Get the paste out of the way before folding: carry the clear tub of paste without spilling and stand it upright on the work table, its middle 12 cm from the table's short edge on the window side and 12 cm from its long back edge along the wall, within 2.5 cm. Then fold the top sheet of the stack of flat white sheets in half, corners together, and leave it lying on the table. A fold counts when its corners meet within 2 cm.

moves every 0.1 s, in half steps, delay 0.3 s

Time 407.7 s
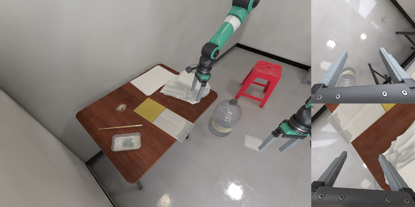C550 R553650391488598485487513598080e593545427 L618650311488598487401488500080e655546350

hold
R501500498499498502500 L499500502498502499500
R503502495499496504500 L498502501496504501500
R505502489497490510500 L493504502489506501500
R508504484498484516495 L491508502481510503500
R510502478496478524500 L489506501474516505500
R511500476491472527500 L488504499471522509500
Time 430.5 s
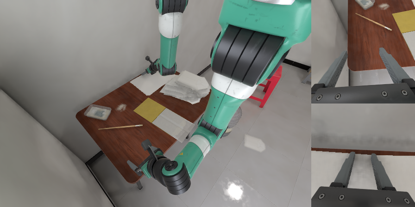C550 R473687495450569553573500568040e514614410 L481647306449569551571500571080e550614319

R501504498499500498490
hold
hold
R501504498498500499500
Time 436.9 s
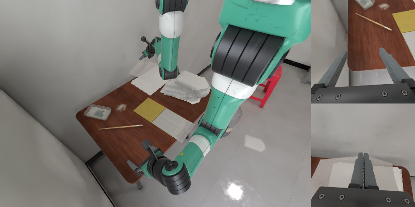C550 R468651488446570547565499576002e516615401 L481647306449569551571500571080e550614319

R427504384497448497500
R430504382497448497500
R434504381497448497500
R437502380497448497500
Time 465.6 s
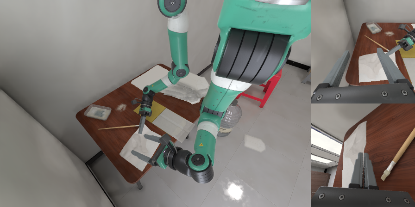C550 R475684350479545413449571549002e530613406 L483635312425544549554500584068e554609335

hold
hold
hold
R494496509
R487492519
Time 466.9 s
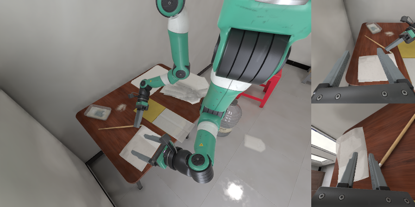C550 R469678359477551417445563554027e533613402 L483635312425544549554500584068e554609335

R485462517528496520500
R489472511521498516500
R492482506512498509500
R497492503
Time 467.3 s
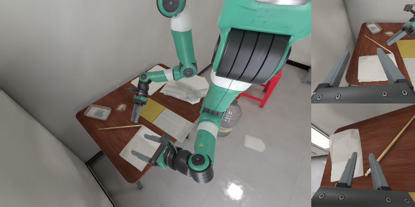C550 R467671363471564429435542564030e541610404 L483635312425544549554500584068e554609335

hold
R500500500
hold
hold
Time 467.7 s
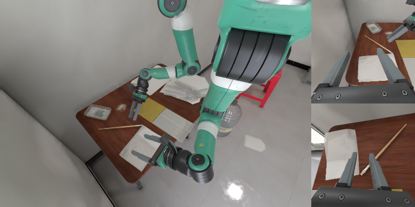C550 R465667364468568435432531566030e543609406 L483635312425544549554500584068e554609335

R499504489501496502470 L493510502498502499479
R495510478505490505500 L483522508495504495460
R491518456508480510500 L467548516490506489500
R485526438510472515500 L453570523486508484460
R485530424514466518500 L438590529483510479473
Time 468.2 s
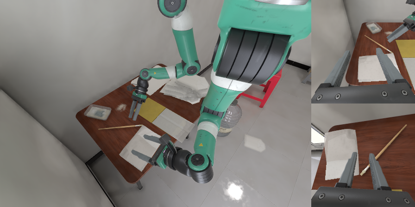C550 R465667363468568435431530566030e543609406 L482636312425545549555500584057e554610335

R484532419515464521500 L432602532479512476478
R485532417515464521500 L427606533478512474500
R484534419514464518500 L427608534476514473500
R483532423512466518500 L427608534476512473500
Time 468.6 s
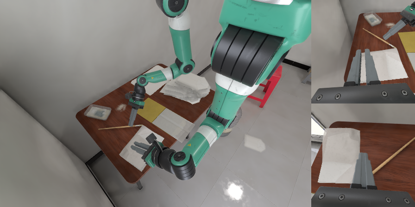C550 R463671353472570434419520555000e537611411 L474648316433555549559500581002e559611328

R485530432512468516500 L427604533478512475500
R486528445509476513500 L439590527481510478500
R487530455506482508500 L451574522484508481500
R488532466 L467562516489506487500
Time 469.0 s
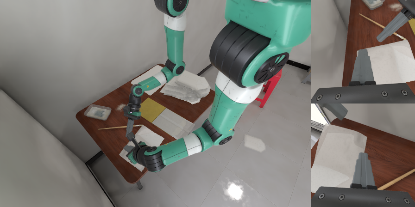C550 R460677340478573435408506538000e525614411 L462666322446571546565501576000e553614314

R488534474501496502500 L477554510492504492500
R490532483 L486550505495502495500
R494528490 L493548502
R497522497 L498544501
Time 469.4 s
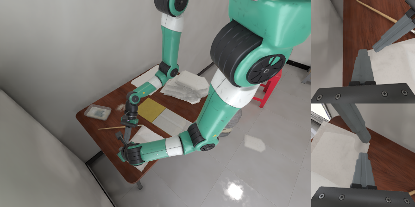C550 R458682332481574436404500529000e516615407 L454679325456579542569500572000e540615309

R498518499 L500538500
R500512500 L502526499
hold
R502506501
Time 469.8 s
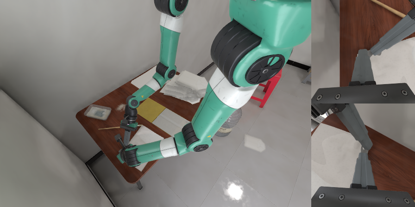C550 R457687330480574436404500529000e513615404 L452687326458581541570500572000e534614309

hold
hold
hold
hold
hold
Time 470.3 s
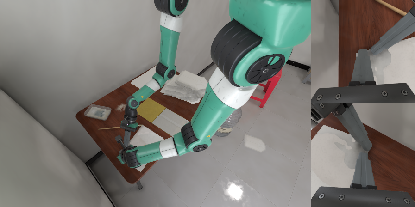C550 R457687330480574435404500529000e512614404 L452688326457580542569500572000e534614308

R506504508
R512504516
R520504528
R527504538
R531504546
R533504546
R533504546
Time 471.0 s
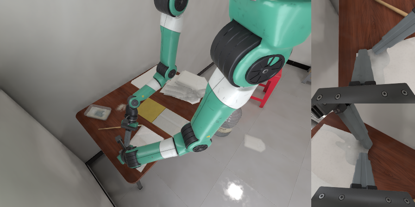C550 R458687332480574435404500529000e514615405 L452688326457580542570500572000e534614308

R534504544
R533504546
R533504546
R533504546
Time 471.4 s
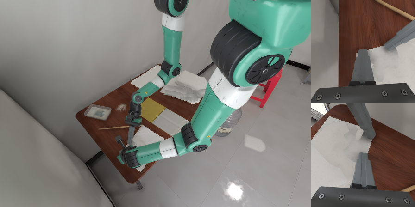C550 R462687339480574435404499529000e520614409 L452688326457580542570500572000e534614308

R533504546
R533504546
R534504544
R534504544
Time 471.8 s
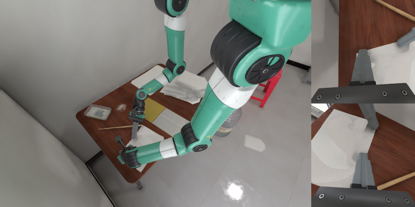C550 R467687346480574435404499529000e526614412 L452688326457580542570500572000e534614308

R534502544
R529492539
R522478533 L502508499
R506456524 L502496499
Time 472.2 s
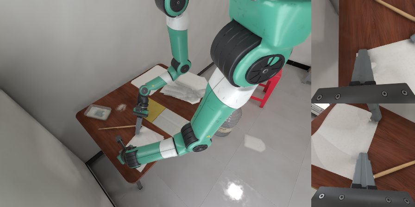C550 R471687353480574435404499529000e533612412 L452688326457580542570500572000e534614308

R492440521501500498530 L502482499499500498530
R481422524 L504456499
R474412526 L505434495
R475420524 L513416491
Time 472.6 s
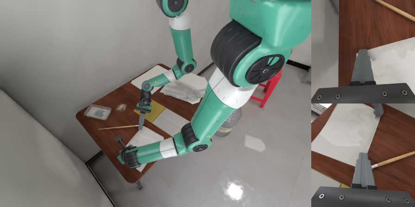C550 R475684359480574436404500529000e539610411 L452688326457580541569500572000e534614308

R483442518 L518410488
R489468510 L520422489
L515442491
L510468494
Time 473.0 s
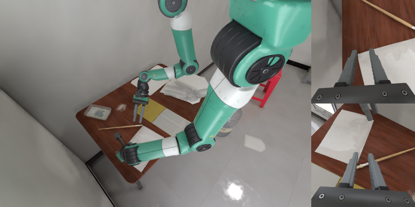C550 R471671363480574436404500529030e541610407 L453678325458581541569500572030e537614309

hold
hold
R500500500 L500500500
hold
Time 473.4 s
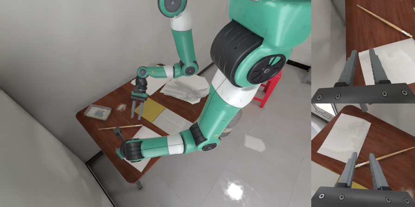C550 R470667364481574436404500529030e541610406 L456667323458581541569500572030e541615309

hold
hold
hold
hold
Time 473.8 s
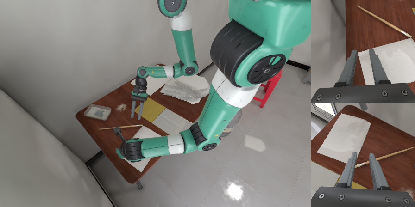C550 R470667364481574436404500529030e541610406 L456667323458581541569500572030e541615309

hold
hold
hold
hold
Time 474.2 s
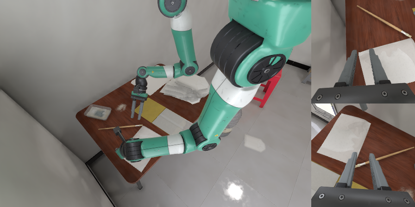C550 R470667364481574436404500529030e541610406 L456667323458581541569499572030e541615309

done
